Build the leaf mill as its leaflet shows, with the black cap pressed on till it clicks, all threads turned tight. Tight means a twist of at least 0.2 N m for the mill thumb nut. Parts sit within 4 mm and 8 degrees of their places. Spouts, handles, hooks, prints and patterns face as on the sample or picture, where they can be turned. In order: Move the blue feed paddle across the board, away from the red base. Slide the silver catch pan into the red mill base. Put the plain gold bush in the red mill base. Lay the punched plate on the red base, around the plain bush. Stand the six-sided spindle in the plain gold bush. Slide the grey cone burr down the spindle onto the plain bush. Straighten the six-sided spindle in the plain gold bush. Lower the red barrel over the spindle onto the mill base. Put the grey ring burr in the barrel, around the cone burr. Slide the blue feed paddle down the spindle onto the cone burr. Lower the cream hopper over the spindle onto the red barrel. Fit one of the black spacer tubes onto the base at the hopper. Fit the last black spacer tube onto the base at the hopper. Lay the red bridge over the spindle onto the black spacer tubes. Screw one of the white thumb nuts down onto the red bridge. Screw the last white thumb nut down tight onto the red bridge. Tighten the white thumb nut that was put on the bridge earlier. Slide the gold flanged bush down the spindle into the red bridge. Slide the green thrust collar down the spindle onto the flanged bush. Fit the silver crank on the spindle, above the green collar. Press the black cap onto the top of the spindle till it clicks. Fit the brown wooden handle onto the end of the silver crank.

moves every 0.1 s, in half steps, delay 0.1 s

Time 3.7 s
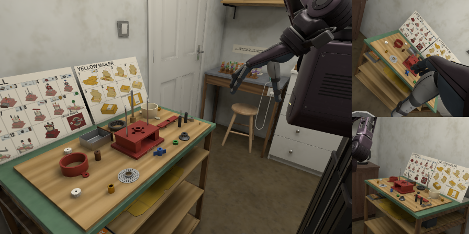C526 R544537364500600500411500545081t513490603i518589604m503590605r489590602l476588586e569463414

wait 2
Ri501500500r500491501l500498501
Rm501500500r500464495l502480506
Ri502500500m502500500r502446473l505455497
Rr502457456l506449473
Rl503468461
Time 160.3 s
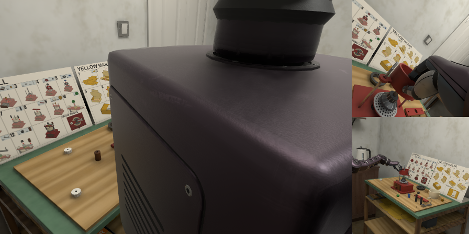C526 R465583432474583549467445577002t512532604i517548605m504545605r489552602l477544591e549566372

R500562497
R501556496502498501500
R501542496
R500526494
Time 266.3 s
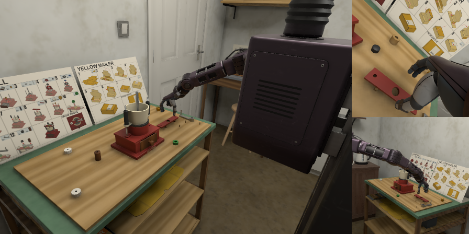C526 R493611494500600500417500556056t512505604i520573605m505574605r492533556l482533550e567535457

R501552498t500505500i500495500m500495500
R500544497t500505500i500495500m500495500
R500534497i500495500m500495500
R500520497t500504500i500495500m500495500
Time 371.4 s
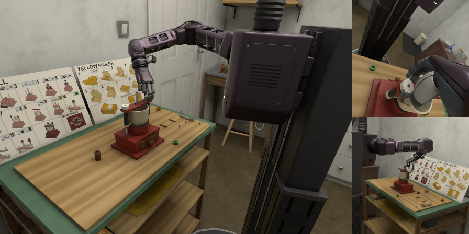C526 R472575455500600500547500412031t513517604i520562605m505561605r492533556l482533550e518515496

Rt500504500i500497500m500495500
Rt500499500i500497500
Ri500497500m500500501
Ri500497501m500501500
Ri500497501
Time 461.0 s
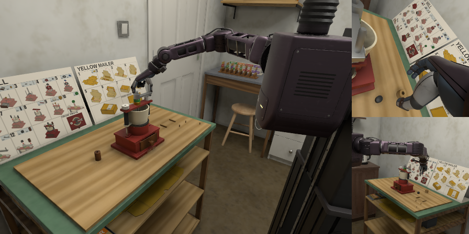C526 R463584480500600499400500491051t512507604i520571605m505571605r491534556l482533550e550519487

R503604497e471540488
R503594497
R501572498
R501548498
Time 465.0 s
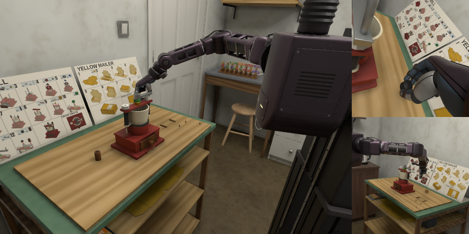C526 R463585480499600500401499490014t513524604i520552605m505551605r492534549l482534544e549521487

R499398462r500501499
R496416431
R494432405
R492442393e475460483
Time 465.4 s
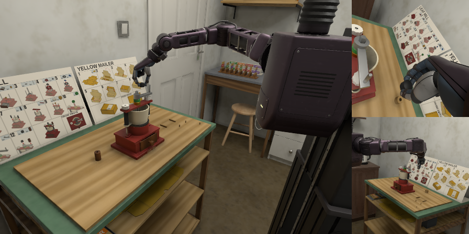C526 R463566471499600500401499490014t513524604i520552605m505551605r492535548l482535543e551513487

R492452390e470460480
R492460393e461464475
R495474411
R498490435t500514495r500501499
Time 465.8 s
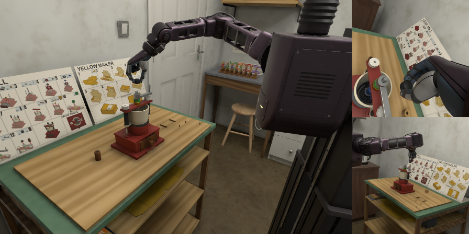C526 R461557450500600500401500490014t513524604i520552605m505551605r492535548l482535543e545506483

R500500460500500500500
R500502482
hold
hold
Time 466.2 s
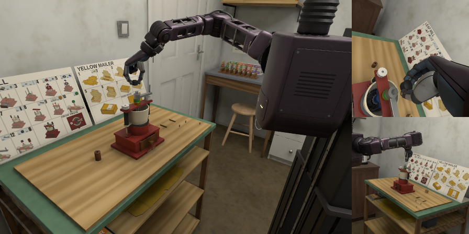C526 R461556444500600500401500490014t513524604i520552605m505551605r492536547l482535543e541504481

R508512494500500503500
R513524490499500504500
R513528490499500504500
R505522494
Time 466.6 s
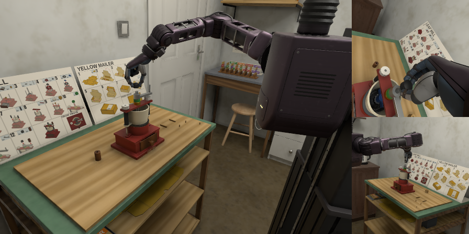C526 R462560443498600500401498490014t513524604i520552605m505551605r492536547l482535543e542505482

R503518497
R500516497
R501514498
R501514498
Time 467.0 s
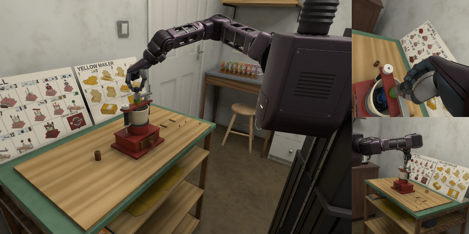C526 R462563443497600499401497490014t513524604i520552605m505551605r492536547l482535543e542507482

hold
hold
hold
Rt500507498i500497499m500495498
Rt500499500i500499500m500499500
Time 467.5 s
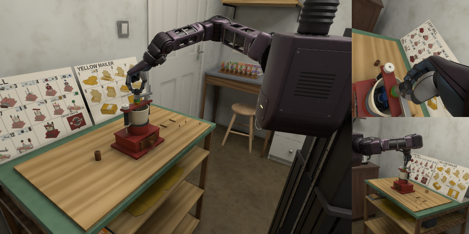C526 R462565443497600499401497490014t513524604i520552605m505551605r492536547l482535543e542508482

Rt500498500i500502500m500502500
Rt500497500i500505500m500505500
Rt500493500i500510500m500511500r500500501l500500501
Rt500493500m500510500r500497503l501498502
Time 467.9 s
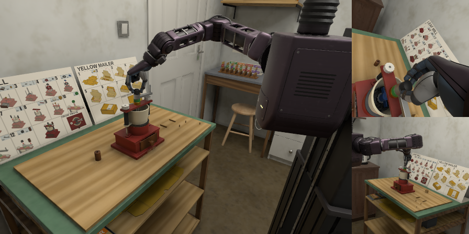C526 R462565443497600499401497490019t513522604i520554605m505553606r492536547l482535543e542508482

Rt500497500m500506500r500498505l500498504
Rr500499503l500499503
R501494496r500500502l500500502
R501482496r500500502l500501503
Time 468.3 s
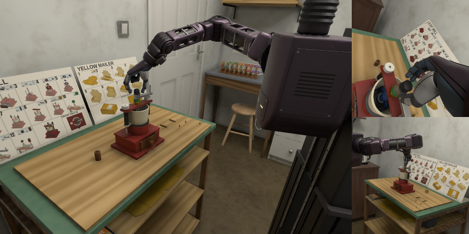C526 R462565443497600499401497490033t512516604i520562605m505562606r492534551l482533546e542508482

R501472496
R501470498r500500502l500500501e504484498
R501476498r500500502l500500501e504484498
Rr500500502l501499501
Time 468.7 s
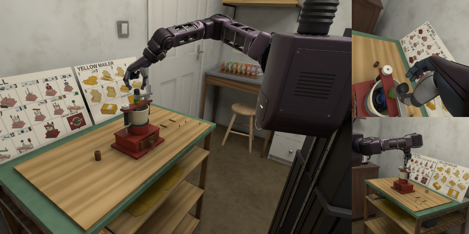C526 R462561443497600499401497490033t513517604i520562605m505562606r492534553l482534549e542506482

Rr500500502
hold
hold
Rt500504500i500495500m500494499
hold
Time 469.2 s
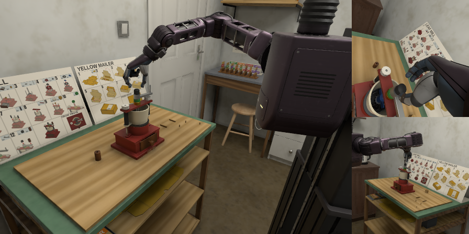C526 R462559443497600499401497490033t513517604i520562605m505562606r492534556l482533550e542505482

Rt500504500i500495500m500495500
Rt500503500i500495500m500496500
Rt500503500i500495500m500496500
Rt500503500i500495500m500495500
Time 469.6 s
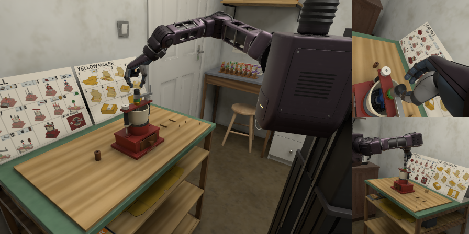C526 R462559443497600499401497490021t513521604i520555605m505555605r492534556l482533550e542505482

Rt500504500i500495500m500495500
Ri500495500m500495500
Rt500504500i499494500m500495500
Rt500504500i499494500m500495500
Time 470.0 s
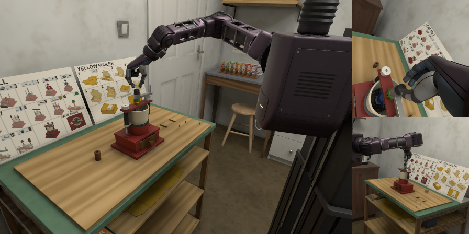C526 R462559443497600499401497490011t513525604i520549606m505549605r492534556l482533550e542505482

Rt500504500i500494500m500495500
Rt500504500m500495500
Rt500504500i500497499
Rt500504500
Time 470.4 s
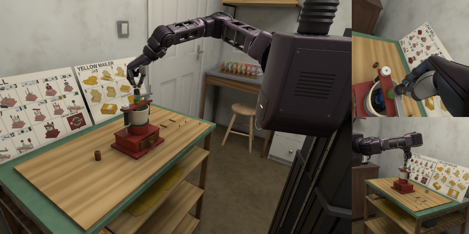C526 R462559443497600499401497490000t513530604i520543606m505543605r492534556l482533550e542505482

R501502498t500504500
R503508497t500504500
R503512497t500503500m500499500
R503512497t500505498i499497499m500497498r500500499
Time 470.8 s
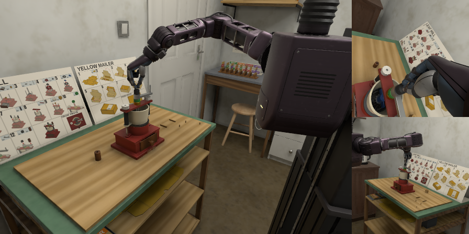C526 R462560443497600499401497490000t513534605i520542605m505542605r492534556l482533550e542505482

R501510498t501511496i498494498m499494497r500500498l500500498
R501514498t500507497i499496499m499495498r500500497
R501516498501500498500l500500498
R500520500r500500498
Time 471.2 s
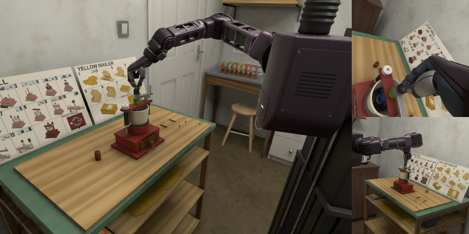C526 R463561442497600499401496490000t512534604i520541605m505540604r492534553l482533548e542506482

R500524500r500501498l500501499
R500526500
R500526500
hold
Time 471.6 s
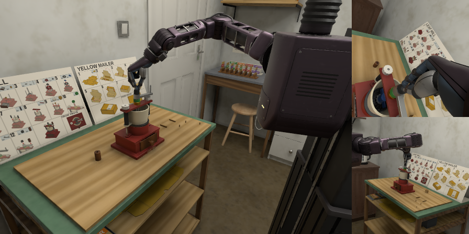C526 R463562442496600500401496490000t512533604i520541605m505539604r492535551l482534547e542506482

hold
R499504502
R499482502
R497464500
R500456497t501508498i499497499m500498499
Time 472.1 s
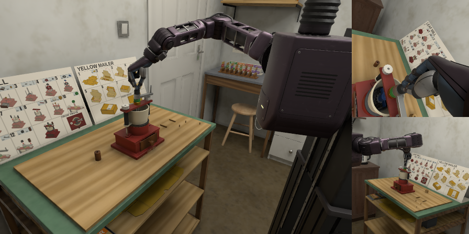C526 R463561443498600500401498490000t512534604i520541605m505539605r492535551l482534547e542506482

R504468495t501509497i499496498m500498498l500500499
Rt501510497m500497498r500500499
Rt501511496i498495498l500500499
Rt501512495i498495498m500495497r500501498l500500499
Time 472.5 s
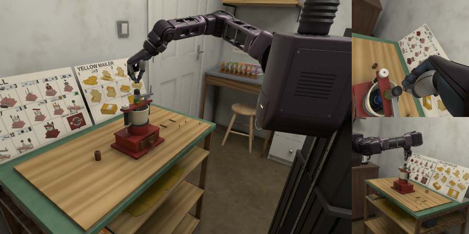C526 R463555443497600500401497490000t513535604i520540605m505540604r492535551l482534546e543504482

R500500497t501513495i498494498l500500498
Rt500504498i499497499m500498499r500500498l500501498
R500498494t500502499i499499499m499500500r499500498
R485498484500504500500t500494500i501507501m500507501r500500501l501500501
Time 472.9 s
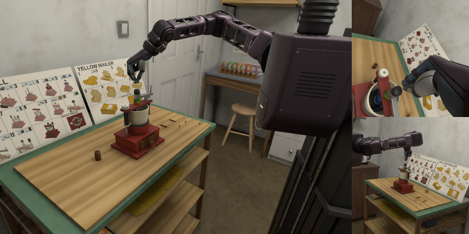C526 R462555443498600500401498490000t513536604i520541605m506540604r492535549l482534544e543504482

R468500470500510500500t500482501i502521502m500521502r500500502l500499501e460488473
R448514453500516500500t500474500i501528501m500528501r500499506l500499504e437488456
R435530441500520500500t500478500i500524499m499521500r500500504l500499503
R429546436500522500500i499514498m499513499r500500503
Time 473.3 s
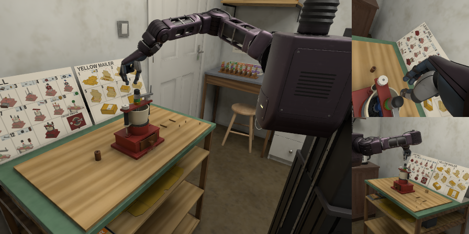C526 R457556438498600500400498496025t513520605i521557607m506559606r492535551l482534545e536502477

R426556436500522500500r500500502l500500501
R430564440500522500500l500500501
R436572442500524500500l500500501
R442578448500524500500r500499501l500500501e434546420
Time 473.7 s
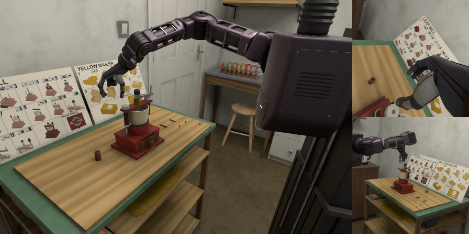C526 R442566426499600500401499511051t513507604i520571605m505571605r492534554l482533548e519507463

R447586451500524500500
R456592459502524501500l501500501
R465600467502524501500
R474600478500522500500
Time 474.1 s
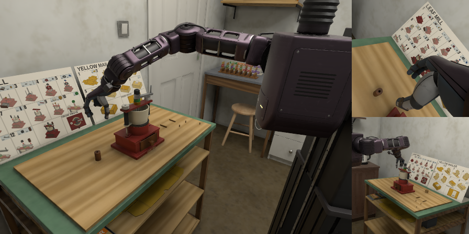C526 R431583416500600500404500527052t513507604i520571605m505572605r492534555l482533549e507517447

R485592487500520500500e483566443
R495572493500514500500e490550460
R500550497e497532476
R501526498e499518489
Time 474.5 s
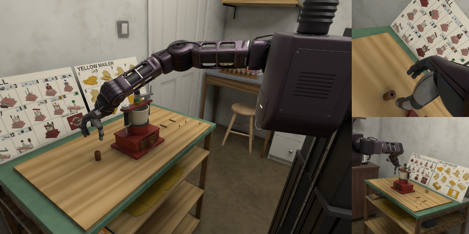C526 R427601413500600500408500540052t513507604i520571605m505572605r492534555l482533550e503530436

Re500506494
R501500498
hold
hold
hold
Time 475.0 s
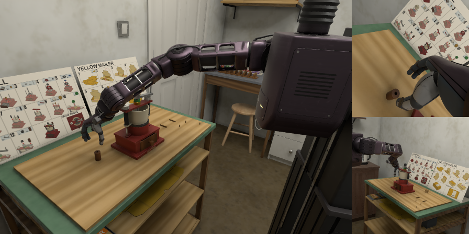C526 R427605413500600500408500540052t513507604i520571605m505572605r492534555l482533550e503533434

R506518500t500506500i500495500m500495500
R508536499
R508550499i500495500m500495500
R506550500t500504500i500495500m500495500
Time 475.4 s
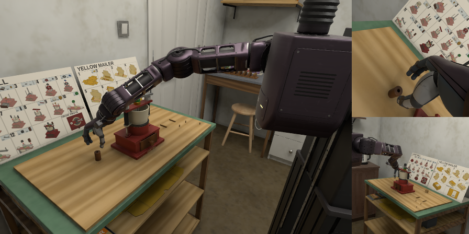C526 R428609414500600500408500540043t513512604i520567605m505567605r492534555l482533550e503535434

R504546498t500504500i500495500m500495500
R503536497i500494500m500495500
R501520498t500504500i500494500m500495500
Rt500504500i500494500m500495500
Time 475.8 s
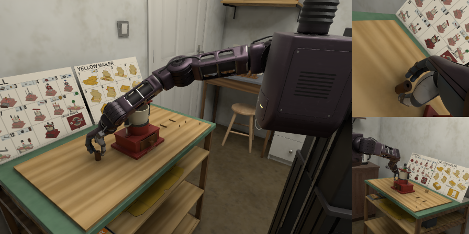C526 R428618414500600500408500540033t513516604i520561606m505562605r492534555l482533550e504542431

R501500498i500494500m500495500
Rt499504500i500494500m500494500
Rt499504500i500494500m500494500
Rt500504500i500494500m500494500
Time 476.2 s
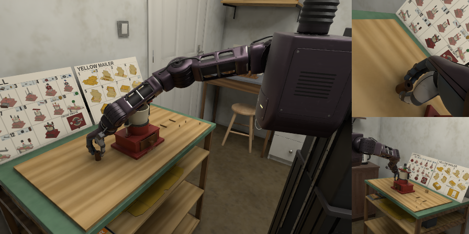C526 R428618414500600500408500540021t513520604i520553606m505555606r492534555l482533550e504543431

Rt500504500i500494500m500494500
Rt500499500i500493500m500494500
Rt500504499i499498499m500498499
Rt501510498i499497498m500498498r500500498l500500499
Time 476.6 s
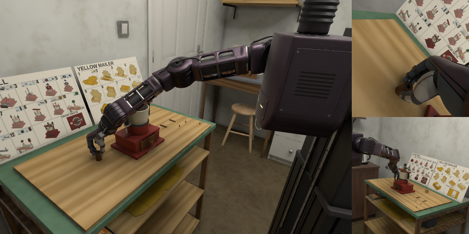C526 R428618414500600500408500540016t512520605i521547606m505549606r492534555l482533550e504543431

Rt502516496i498497498m500497497l500500498
Rr500500497
Ri499493498m500493497l500500498
R501486498t501512497i499492497r500500498l500500498
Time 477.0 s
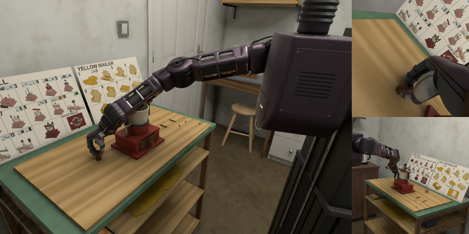C526 R428618414500600500408500540014t513524604i520549606m505551605r492533553l482533548e504543431

R498466496r500500498
R484442494502498501500r500500498l501501498
R464424490500494500500
R460408494500492500500i498494498r500500498l500501498
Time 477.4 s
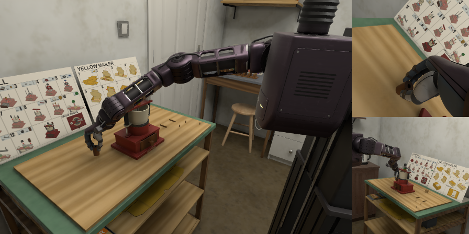C526 R426611413500600500408500539014t513523604i520548605m505550605r492533551l482534545e504539432

R475398510500490500500e493440518
R498392530500488500500e505420552
R520394547500488500500r500501499l500501499
R537400553500490500500
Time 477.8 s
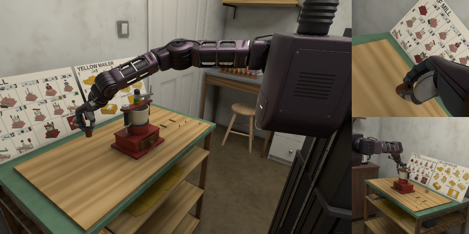C526 R422591417500600500405500532014t513523604i520549606m505550605r492533549l482535544e503528435

R547410556500490500500
R551414557500490500500r499501499
R560418559500488500500
R564422560500488500500e566446580
